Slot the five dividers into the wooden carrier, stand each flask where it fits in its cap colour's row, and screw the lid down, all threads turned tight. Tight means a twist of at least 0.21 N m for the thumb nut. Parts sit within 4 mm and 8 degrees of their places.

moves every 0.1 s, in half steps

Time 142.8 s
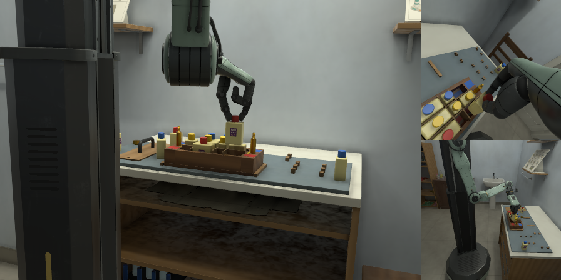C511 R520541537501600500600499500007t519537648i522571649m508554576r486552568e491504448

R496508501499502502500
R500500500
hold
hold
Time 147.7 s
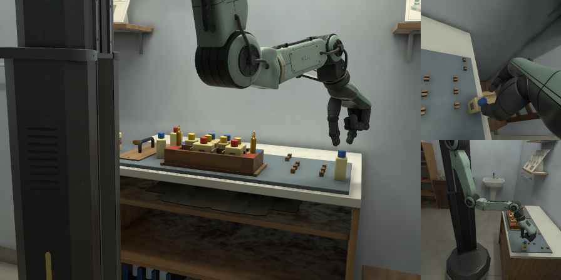C511 R592553524500600500584500554019t520530648i520583649m508553589r486549580e509503442

hold
R500520500
R500538500
R498538501
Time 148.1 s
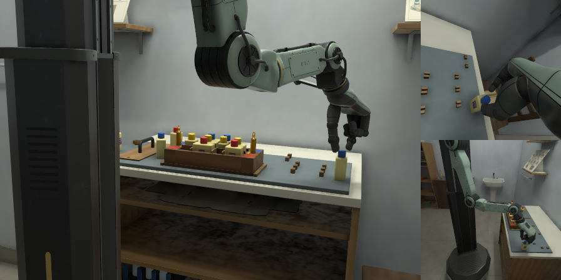C511 R592559524500600500584500554019t520530648i520583649m508553589r486549580e509503442

R498526501
R498514501
hold
hold
Ri500500501
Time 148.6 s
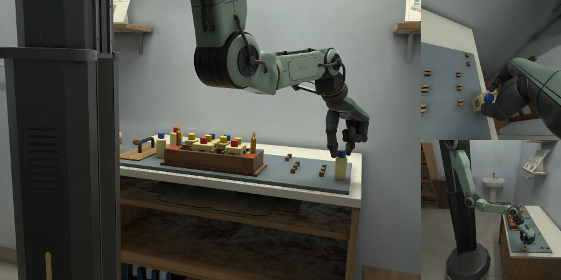C511 R592561524500600500584500554019t520530648i520583650m508553589r486549580e509503442

Rt500504500i500497500
Ri500496500
Ri500495500
Rt499503500i500496500
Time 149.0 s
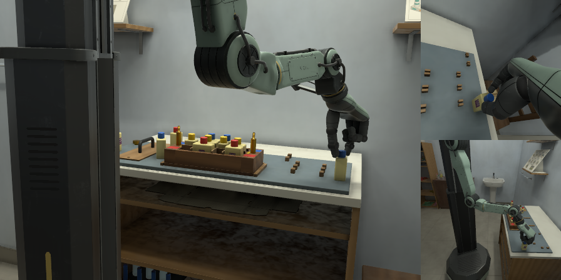C511 R592561524500600500584500554013t520534648i520579650m508553589r486549580e509503442

Rt499503500i500496500
Ri501495500
Rt500503500
Rt500503500i500495500
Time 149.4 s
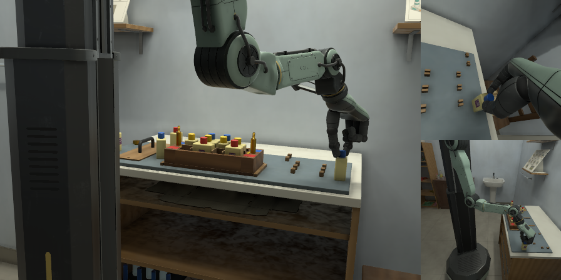C511 R592561524500600500584500554008t519537648i521574650m508553589r486549580e509503442

Rt500504500i500495500
Rt500501500i500498500
Rt501505499i501494498m500500498r500500498
Rt501510497i502491496m500500496r500500496
Rt501511497i502490496
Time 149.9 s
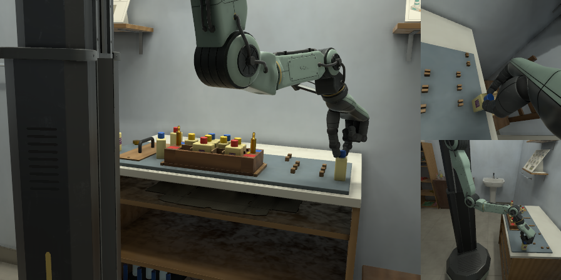C511 R592561524500600500584500554006t519538648i522572650m508553587r486549577e509503442

R499496498t501512497i502489497m500500496r500500497
R500476500m500500496r500500497
R497456503500498500500m500500496r500500497
R476442511500490500500m500500496r500501497
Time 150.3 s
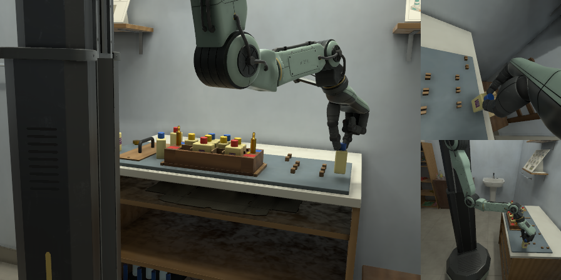C511 R591555525501600500583499555005t519538648i522572650m508553582r486549573e509503442

R451438519500480500500m500500496r500501497
R427442530498468501500
R408450537498460501500m500500497r500501497
R399456541501456502500m500501497r500501497
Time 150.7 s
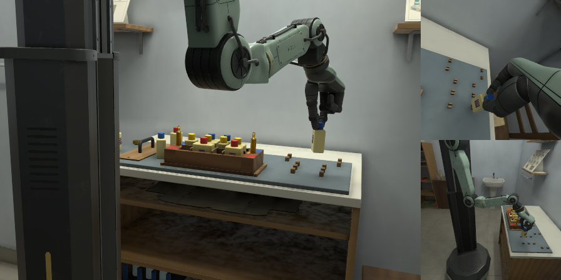C511 R574542531501600500567499574005t519538648i522572650m508553578r486550570e505504440

R398462544501456502500
R396468544499454502500
R396470544499454502500
R396474544501454502500
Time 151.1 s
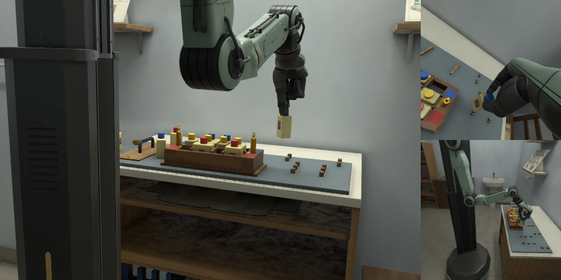C511 R551535541502600500538500593006t519538648i522572650m508554576r486551568e502505441

R394476545501452502500
R392478545501452502500
R392482545499454504500
R392484545499454504500
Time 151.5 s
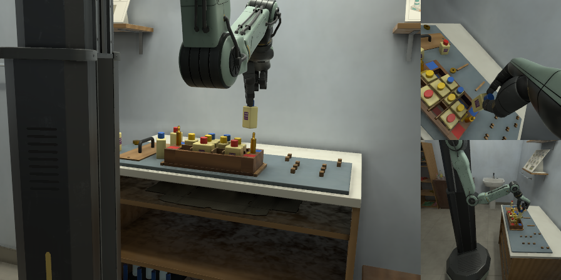C511 R527531551501600500503500600006t519538648i522572650m508554576r486551568e501504445

R392486545501452502500
R392492545501452502500
R392498545501452502500
R394506545501454502500
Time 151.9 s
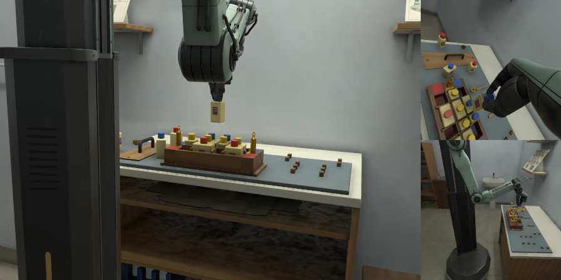C511 R504529561502600500467501594006t519538648i522572650m508554576r486551568e500502454

R403518540501458502500
R431538529501470502500
R462552514501484502500
R485552504501492504500
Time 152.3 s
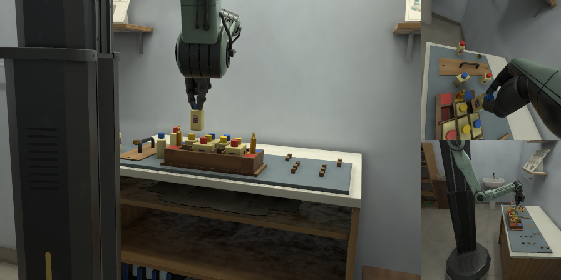C511 R491538566501600500450501586006t519538648i522572650m508554576r486551568e498500460

R496540501
R500522500
hold
hold
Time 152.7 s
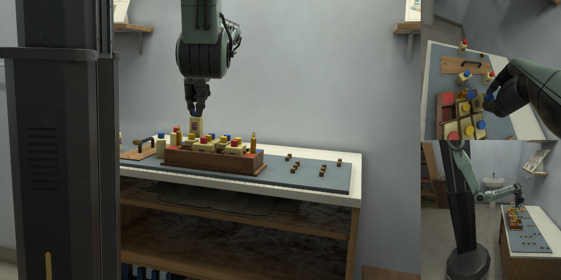C511 R491542567500600500449500586006t519538648i522572650m508554576r486551568e498500459

hold
R501508498502504501500
R501518498502506501500
R499528498502504501500
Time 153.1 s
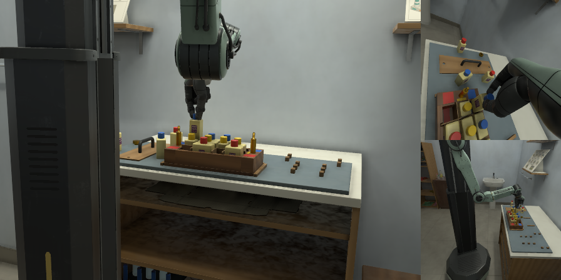C511 R491545566499600501451499587006t519538648i522572650m508554576r486551568e497501458

R498534501
R500540500
R500540500
R499538498
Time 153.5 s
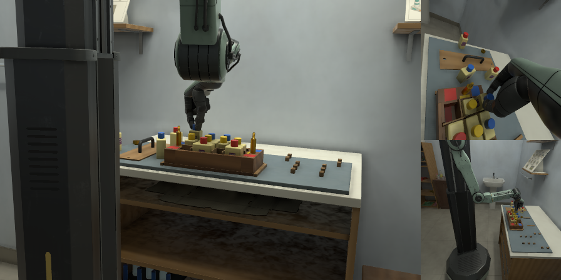C511 R491554566499600502452498587006t519538648i522572650m508554576r486551568e497501456

R499532498
R500524500
R500518500
R502510499
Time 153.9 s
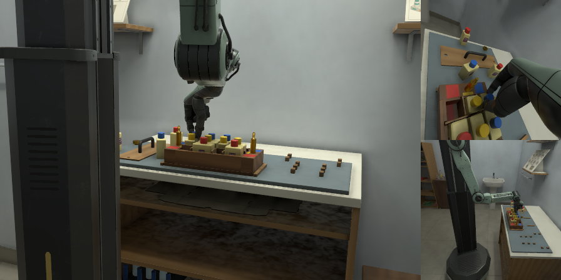C511 R490559566499600502451498587006t519538648i522572650m508554576r486551568e497501456

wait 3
Rt501505499i500494499
Rt499500500i500499500
Rt500499500i500501500
hold
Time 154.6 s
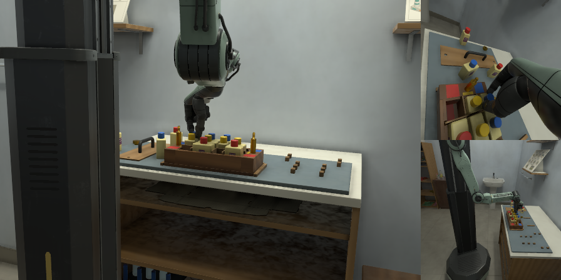C511 R491559566499600502452498587008t519537649i522574651m508554576r486551568e497501456

Rt500499500i500501500
Rt500499500i500501500
Rt500495500i499505500m500500501r500500501
Rt500491500i498509499m500501504r500498505
Rt500493500m500498508r500499506
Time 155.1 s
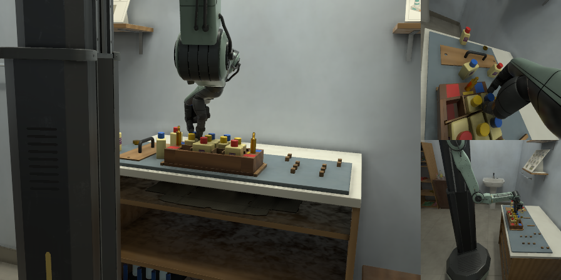C511 R491559566499600502452498587015t519533649i521579650m508554577r486550570e497501456

Rt500497500i499504500m500499505r500499507
Rm500499507r500499507
Ri500499500m500500506
Rm500500506
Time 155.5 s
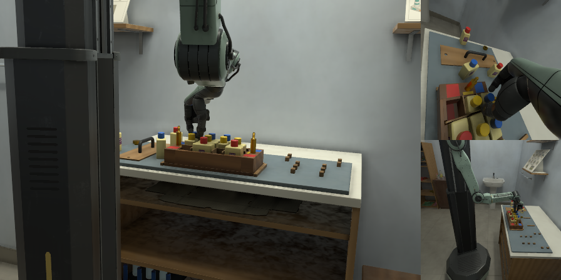C511 R491559566499600502452498587019t519529649i520583650m508553586r487548578e497501456

Rr500500501
R498488501t500501500
R496468501
R480456503500494500500
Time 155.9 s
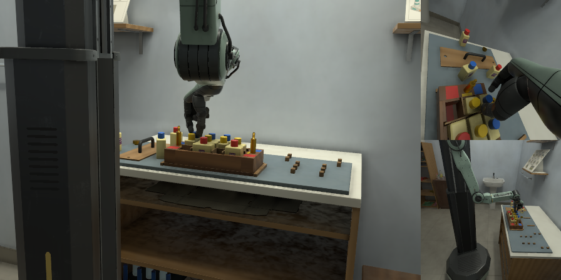C511 R490556566499600502452498587018t519530649i520582650m508553589r487548579e497501456

R453456510498484499500
R428466519498476499500
R412478525498470499500
R411496524498470499500
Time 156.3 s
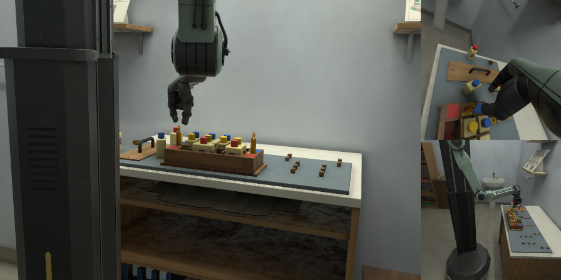C511 R476548570500600501437500578018t519530649i520582650m508553589r487548579e494499463

R425510520498474501500
R448520514501482502500
R475526507501492502500
R492524500
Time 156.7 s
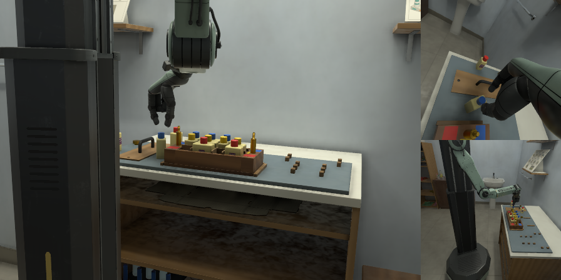C511 R464552573501600499427501568018t519530649i520582650m508553589r487548579e491496470

hold
hold
R500500500
hold
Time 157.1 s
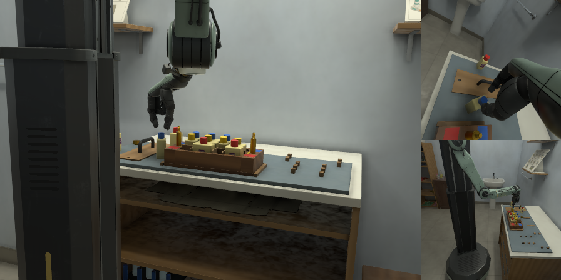C511 R463554573500600500427500569018t519530649i520582650m508553589r487548579e491496470

R500510500
R501528502
R499534502
R499530502502502499500
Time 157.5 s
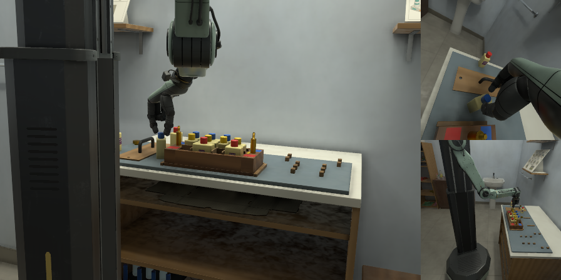C511 R463559574500600500427500569018t519530649i520582650m508553589r487548579e491495471

R500520500
hold
R500502500500500500500
R500500500
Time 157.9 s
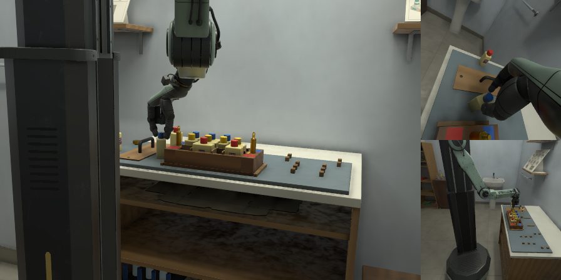C511 R463561574500600500428500569018t519530649i520582650m508553589r487548579e491495471

hold
Rt500503500i500497500
Rt500505500i500495500
hold
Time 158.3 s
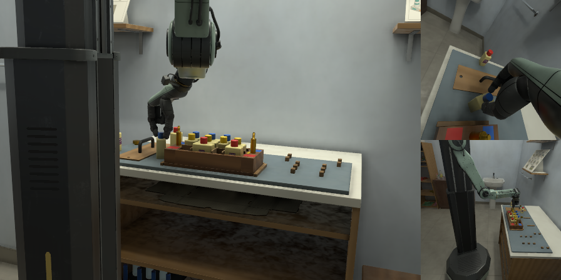C511 R463561574500600500428500569013t519534649i520579650m508553589r487548579e491495471

Rt500504500i501495500
Rt500504500i501495500
Rt500499500i501495500
Ri500495500
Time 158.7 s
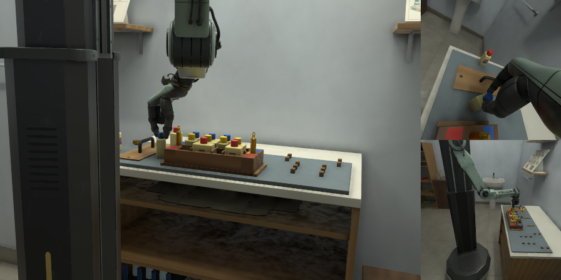C511 R463561574500600500428500569009t520535649i521574650m508553589r487548579e491495471

Ri500495500
Ri500497500
Rt501506499i501495498
Rt501512497i502491496m500500496r500500497
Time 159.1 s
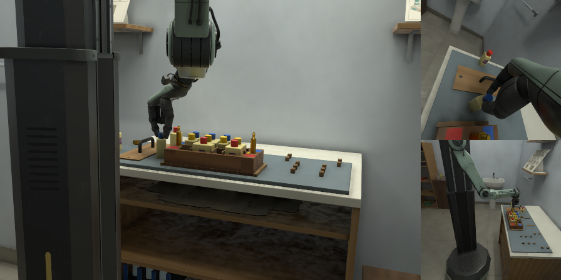C511 R463561574500600500428500569008t520535649i521571650m508553589r487548579e491495471

Rt501516496i502487495r500500496
R500488500t501514497
R500464500m500500496r500500497
R500438500t501510498i502489497r500500497
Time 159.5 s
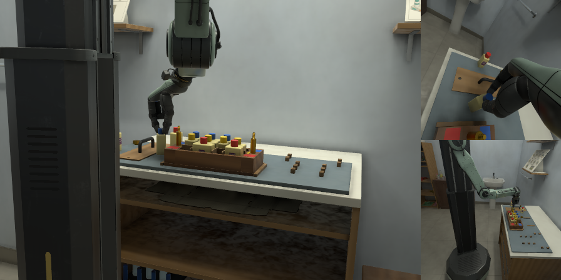C511 R463556574500600500428500569006t520537649i521571650m508553584r487548575e491496470

R500416500t501508497i502491497m500500496r500500497
R510406497500510500500t501510497i502489497m500500496r500501497
R527408493498526501500t501512497i502488496r500501497
R544426486498540501500t501513497i501487496m500500497r500501497
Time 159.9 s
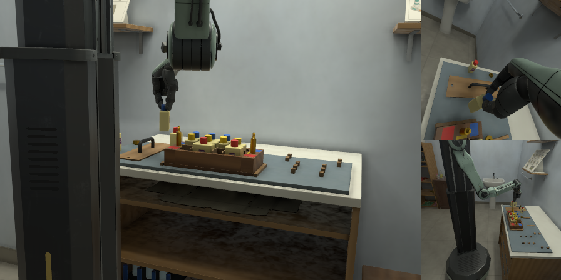C511 R467537573500600500438500578006t519537648i522571650m508553579r487549571e491497468

R555450481500552500500m500500497r500501497
R561468480500556500500i502487496m500501497
R561476482498556501500
R561482482498558499500r500502499
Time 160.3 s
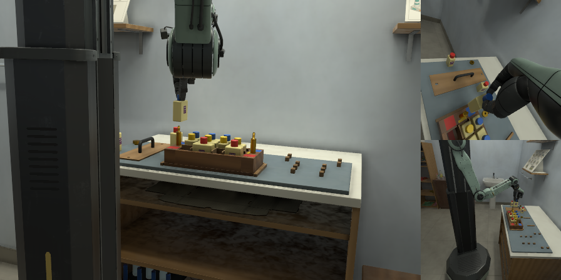C511 R480530568499600500476500597006t519537648i522571650m508554576r486550568e492500459

R561488482499558498500
R561490482499556498500
R561492482499556498500
R561494482499558498500
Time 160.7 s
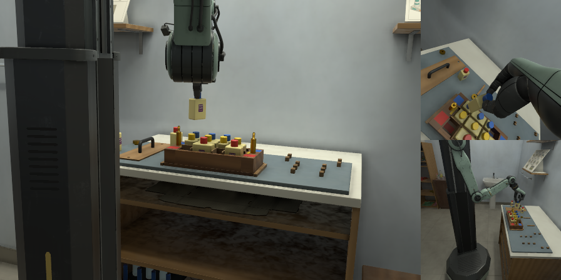C511 R494528564499600500519500598006t519537648i522571650m508554576r486552568e492502454

R561498482499558498500
R559500482499556498500
R561502482499556498500
R561504482499558498500
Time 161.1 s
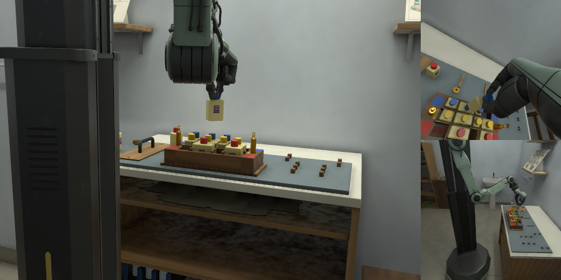C511 R507528560499600500559500581006t519537648i522571650m508554576r486552568e493503452

R561508482499558498500
R561514482499556498500
R559520482498556499500
R552530486498550499500t502514496
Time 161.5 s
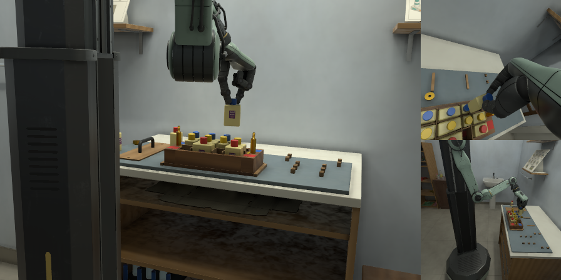C511 R520532556499600500587500549006t519537648i522571650m508554576r486552568e493502455

R543540489499540498500
R528544490499526498500
R513542494
R501530498499502498500
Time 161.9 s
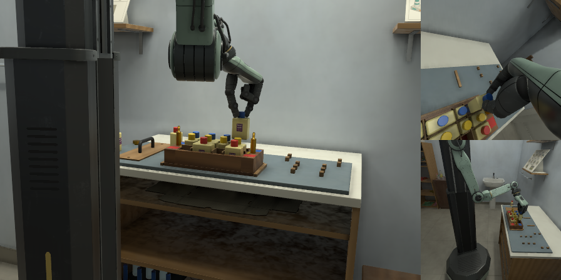C511 R526541554500600500594500535006t520537648i522571650m508554576r486552568e494501456

R500512500
R500502500
hold
hold
R501508498501504502500
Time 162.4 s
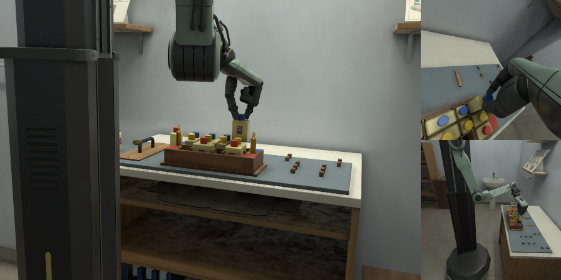C511 R525542554501600500594500535006t520537648i522571650m508554576r486552568e494502455

R505518497502506501500
R503526497502504501500
R501534498
R499538498
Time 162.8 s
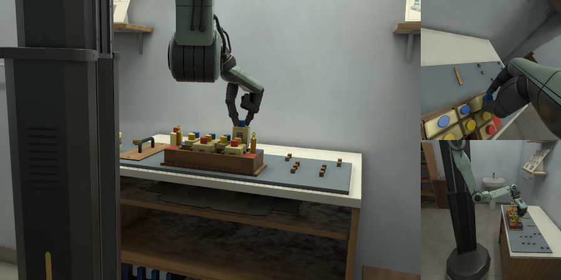C511 R526548554499600501595501532006t520537648i522571650m508554576r486552568e494502454

R500540500
R500538500
R500534500
R500526500
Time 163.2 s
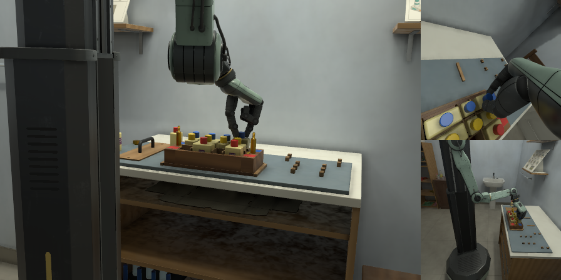C511 R526557554499600501595500532006t520537648i522571650m508554576r486552568e494502454

R499518498
R499508498
hold
hold
